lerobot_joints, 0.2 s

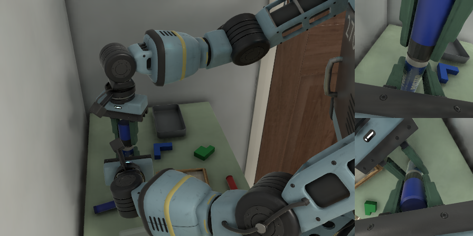R joints 61 -7 -42 45 30 -93 127, 542 -28 867, -1 1 -100, 100 -5 -1, 32. L joints 38 0 -27 44 101 -47 79, 544 -33 816, 36 -90 -25, -93 -38 0, 30. Torso joints 519. Base. Camera 261 620 1405, 19 -80 -57, -98 -22 -1
{"right_j1.pos": 60.9, "right_j2.pos": -7.3, "right_j3.pos": -42.0, "right_j4.pos": 45.2, "right_j5.pos": 29.6, "right_j6.pos": -93.2, "right_j7.pos": 126.9, "right_grip.pos": 29, "left_j1.pos": 38.1, "left_j2.pos": 0.4, "left_j3.pos": -27.4, "left_j4.pos": 43.8, "left_j5.pos": 101.1, "left_j6.pos": -46.7, "left_j7.pos": 79.4, "left_grip.pos": 27, "t1.pos": 519.1, "forward.pos": 0.0, "left.pos": 0.0, "turn_left.pos": 0.0}

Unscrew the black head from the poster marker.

{"right_j1.pos": 62.9, "right_j2.pos": -5.7, "right_j3.pos": -48.2, "right_j4.pos": 44.6, "right_j5.pos": 36.4, "right_j6.pos": -91.6, "right_j7.pos": 102.0, "right_grip.pos": 0, "left_j1.pos": 38.1, "left_j2.pos": 0.2, "left_j3.pos": -27.2, "left_j4.pos": 43.4, "left_j5.pos": 101.3, "left_j6.pos": -46.9, "left_j7.pos": 78.7, "left_grip.pos": 0, "t1.pos": 519.2, "forward.pos": -0.1, "left.pos": -0.1, "turn_left.pos": 0.0}
